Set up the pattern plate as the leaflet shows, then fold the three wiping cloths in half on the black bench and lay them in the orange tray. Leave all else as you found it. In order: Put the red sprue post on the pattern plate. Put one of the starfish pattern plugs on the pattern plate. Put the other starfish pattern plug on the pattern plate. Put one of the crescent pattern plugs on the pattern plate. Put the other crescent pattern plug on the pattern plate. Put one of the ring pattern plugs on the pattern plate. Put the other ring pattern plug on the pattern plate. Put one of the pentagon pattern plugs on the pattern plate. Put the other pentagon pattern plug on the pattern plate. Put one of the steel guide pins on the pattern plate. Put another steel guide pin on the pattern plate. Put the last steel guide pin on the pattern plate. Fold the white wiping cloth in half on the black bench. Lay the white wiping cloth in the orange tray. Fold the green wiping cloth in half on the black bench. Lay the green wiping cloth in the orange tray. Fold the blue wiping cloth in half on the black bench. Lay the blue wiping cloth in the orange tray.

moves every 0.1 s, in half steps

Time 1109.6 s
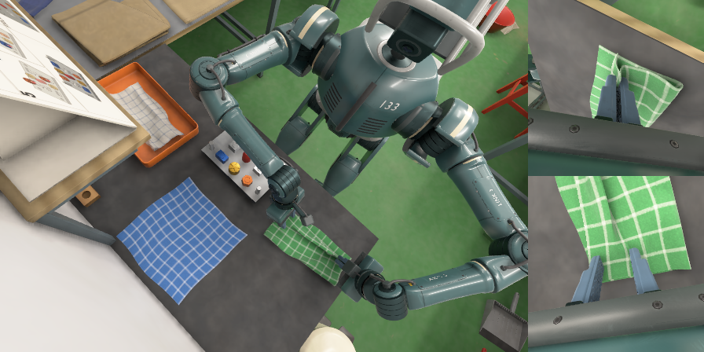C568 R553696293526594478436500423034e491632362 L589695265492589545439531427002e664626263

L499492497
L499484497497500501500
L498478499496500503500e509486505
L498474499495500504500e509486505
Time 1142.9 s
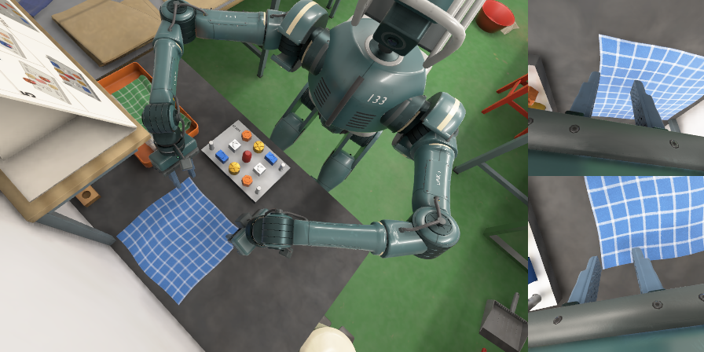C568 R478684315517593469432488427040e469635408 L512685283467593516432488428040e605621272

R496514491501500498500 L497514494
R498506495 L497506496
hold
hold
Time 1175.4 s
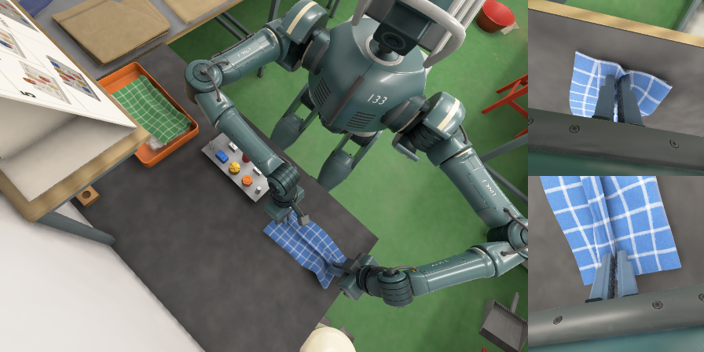C568 R552696293524594476429500430006e488635361 L584696261476594524429500430006e668628271

R506506505 L504504505
R505508507502500501510 L504504505500500500505
R503508506 L506504505
R505506507502500501505 L504504505502500501505
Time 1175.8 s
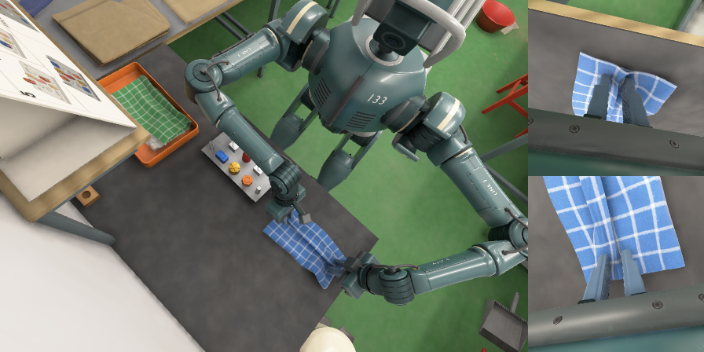C568 R553696294524594475429499430016e488634361 L585696262475594524429499430016e669629271

R507506508 L506504505
R506508505502500501505 L504504505501500498505
R506508505 L506504505
R505506507501500498506 L505504503500500500506
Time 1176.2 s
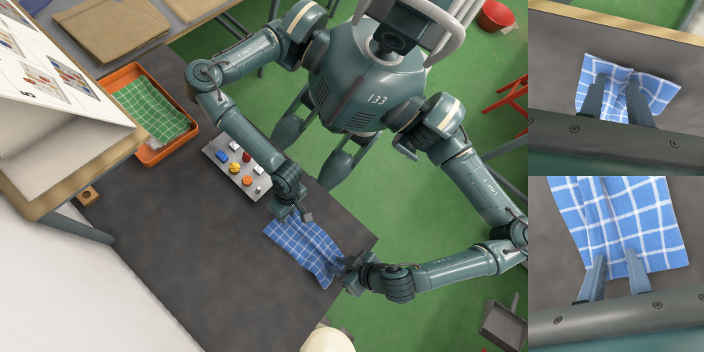C568 R554696295523594475429499430026e488634361 L586696263475594525429500430026e670629272

R507506508 L507504504
R506508505502500501505 L504504505501500498505
R506508505 L506504505
R507508508502498501505 L506504505500500500505
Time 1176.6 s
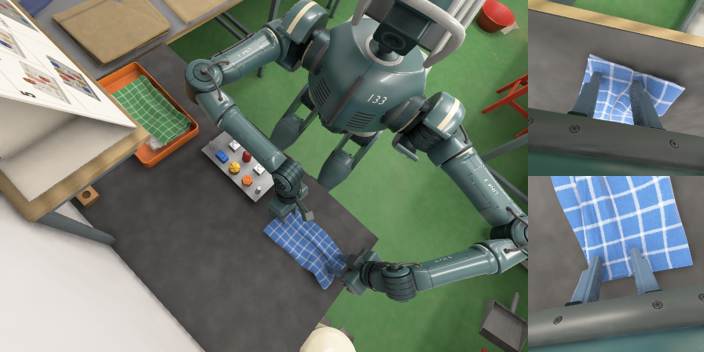C568 R554696296523594475429499430036e488634361 L587696263475594525429500430037e671629272

R507508508 L506504505
L504504505
R504508505501500498500
hold
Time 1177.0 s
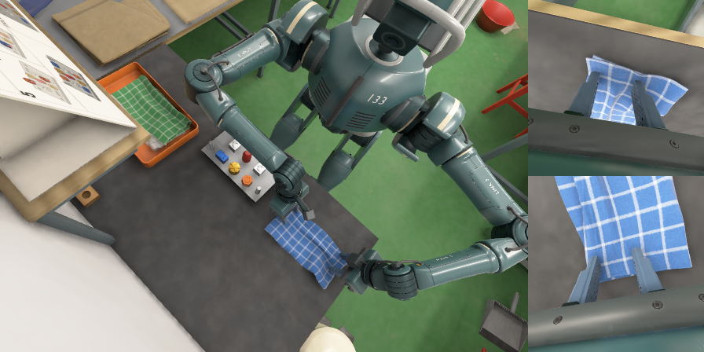C568 R555696296524594475429500430040e488634361 L587696264475594524429499430041e672629273

hold
R503508504502500501500
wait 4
R503502504 L504498502
R503494504 L504492502
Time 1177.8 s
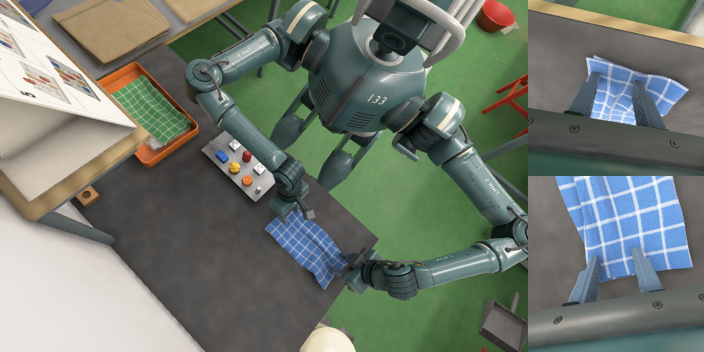C568 R555696297524594475429500430040e488634361 L588696264475594525429500430042e672629273

R502482501 L499478502
R499470497 L496466500
R489466490 L488464492501500498500e487480495
R481470481501500498500 L477470484
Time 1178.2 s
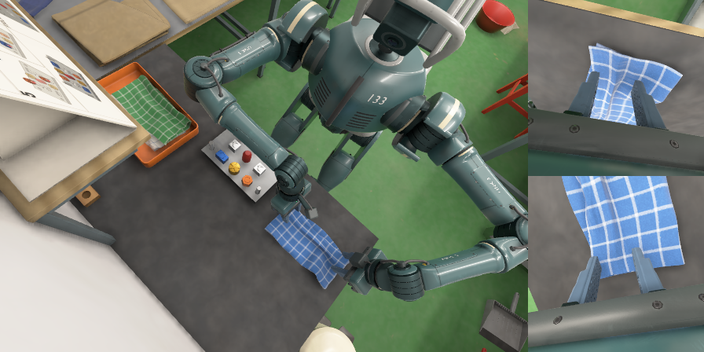C568 R555690296524594476429500430041e488631361 L587690263476594525429500430042e671627273

R470484471 L464482479501500498500
R466494462504498497500 L457492474503500499500
R466498462 L455498470503500499500
R468500466501500498503 L457500474502498496503
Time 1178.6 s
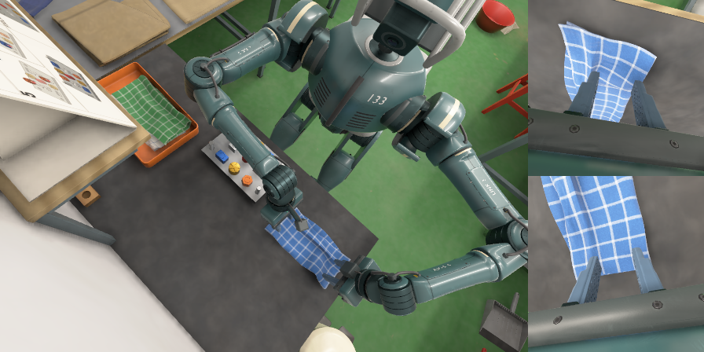C568 R548688288526594478430502429041e488632361 L578688258477594526429502430042e661625269

R475500474501500498500 L469500482
R484500483 L481500488500500500500
L492500494
R498500499
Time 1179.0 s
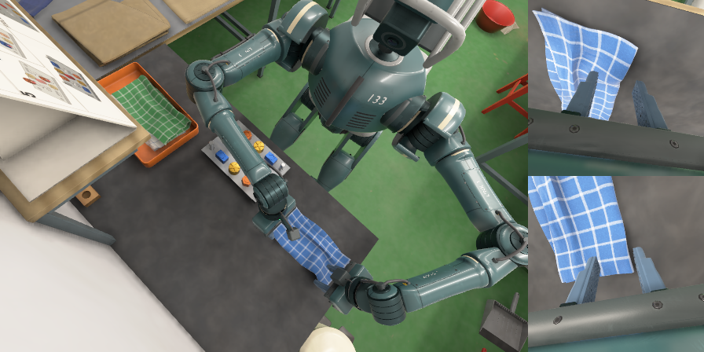C568 R544688284526594478430503429044e489633360 L573688255478594527429503429045e655625267

hold
hold
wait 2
R500504500 L503504499
R500510500 L503510499
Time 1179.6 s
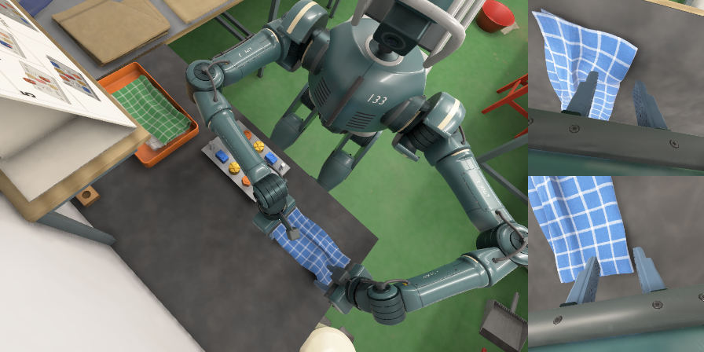C568 R544688284526594478430503429044e489633360 L573688255478594526429503429045e655625267

R500518500 L505520498
R500524500 L507526499
R500526500 L505526498
R500522500 L504524497
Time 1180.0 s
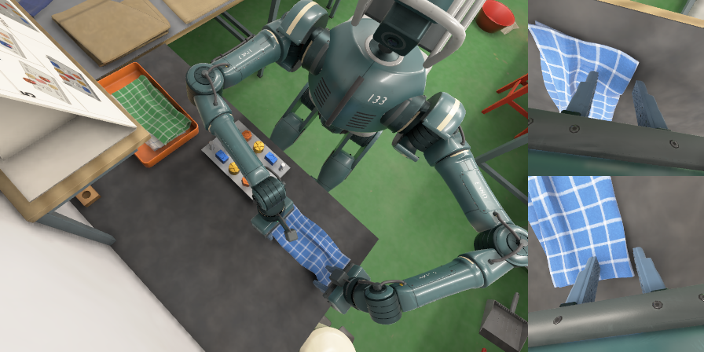C568 R544693284526594478430503429044e489636360 L574693254478594527429503429045e656627267

R500516500e500500500 L504518497
R500512500 L503514499
R501510498 L500512500
R500510500 L500510500
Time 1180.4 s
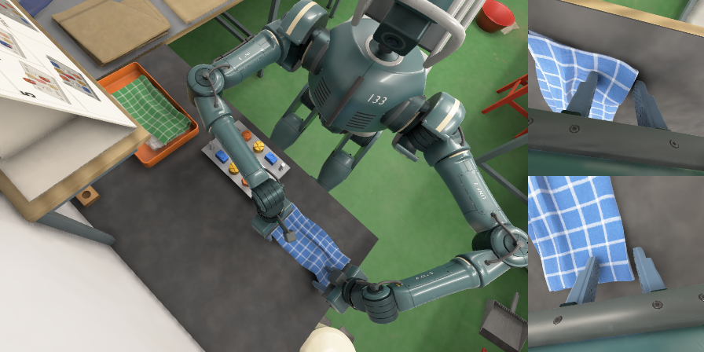C568 R544696284526594478430503429044e489636359 L575697254478594527429503429045e656628267

R500506500 L500508500
R500504500
R500506500 L500504500
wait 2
R501506503500500500495 L502504501500500500495
R503506504 L503504504
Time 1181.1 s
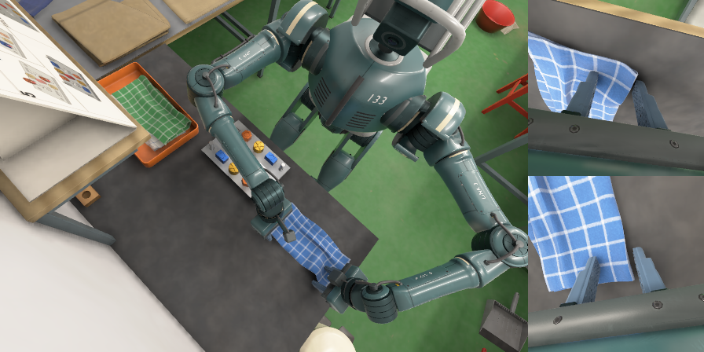C568 R544696285527594478430504429040e489636360 L575697254478594527429503429041e656628267

R503506504500500500495 L503504504500500500495
R503506504 L503504504
R501506503501500503495 L503504504500500500495e502494501
R503506504 L504504505
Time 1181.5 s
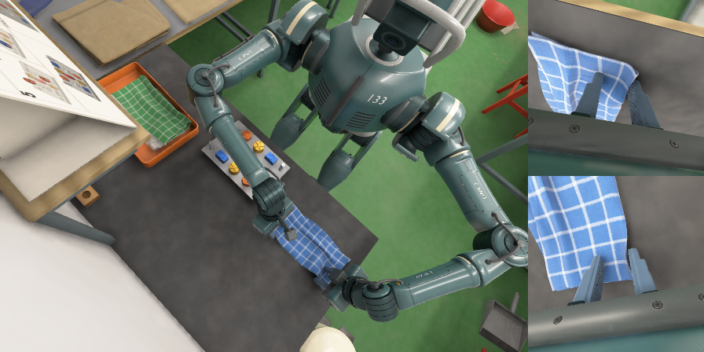C568 R545696285527594478430504429031e489636360 L576697255478594527429503429031e656628267

R501506503500500500495 L504504502500500500495
R503506504500500500500 L504504505
R503506504500500500495 L504504505500500500495
R504506505 L504504505
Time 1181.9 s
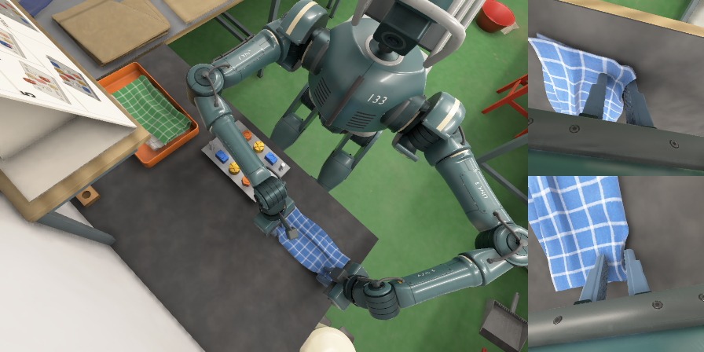C568 R546696286527594478430504429021e489636360 L576697256477594527429503429021e658628267

R503506504499500502495 L504504502500500500495
L504504505
R501506503502500501495 L503506504500500500495
R503506504 L504504505
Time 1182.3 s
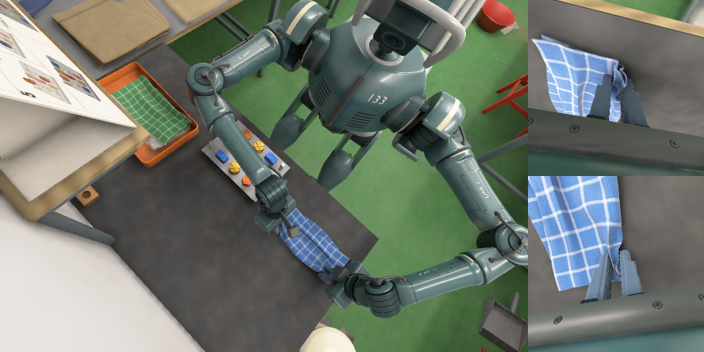C568 R546696287527594478430504429011e489636360 L577697257477594526429503429012e658628268

R503506504500502500497 L505504503501500498497
R504506505 L504506505
R503506504502500501497 L504506505500500500497
R504506505
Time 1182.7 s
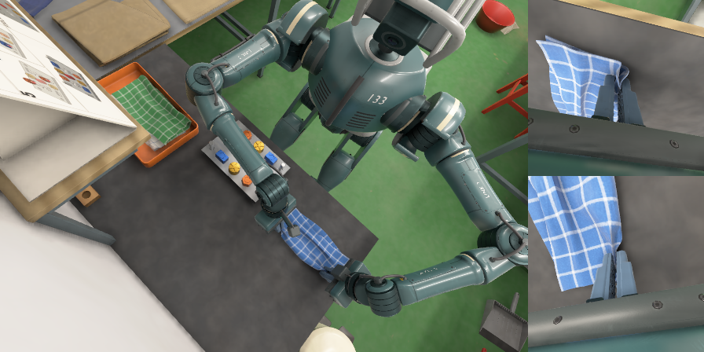C568 R547696287527594478429503430004e488636360 L578697257477594526429503429006e659628268

L504506502501500498497
hold
hold
R504506505500498500505
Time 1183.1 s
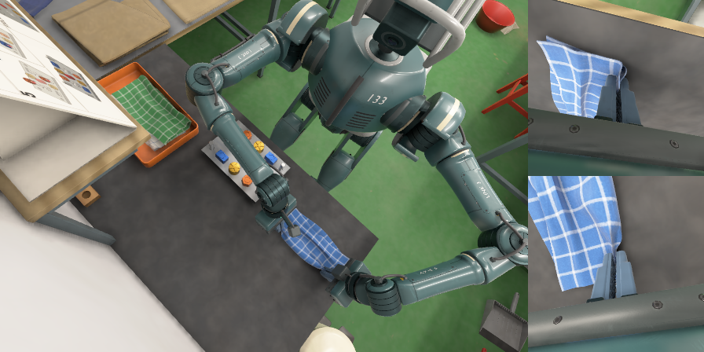C568 R547696287526594478429503429004e489636360 L578697257477594526429503429003e659628268

hold
L504506502501500498505
R504508502503500499500
hold
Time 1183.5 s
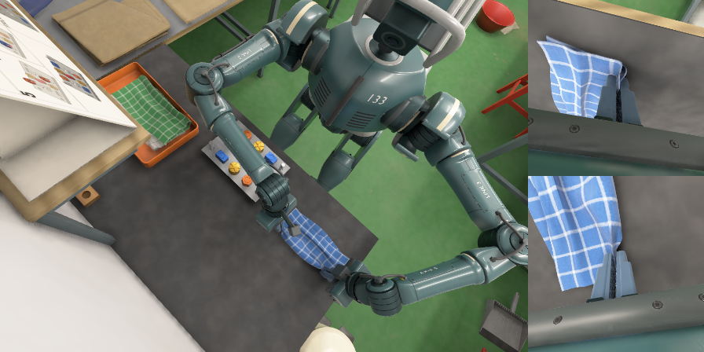C568 R547696287526594478430503429004e488636360 L578697257477594526429503429003e659628268

hold
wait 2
R504502502 L504500502
R504496502 L504494502500500500500
R504482502499500502500 L502480501
